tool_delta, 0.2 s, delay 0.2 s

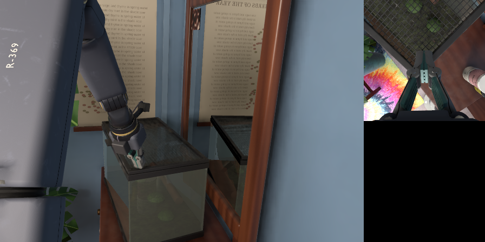R -101 328 682, 17 87 47, 94 0 -35, 0. Camera 1342, 1 29 96, 100 -4 0

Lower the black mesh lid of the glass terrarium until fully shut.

R501500490500500500540
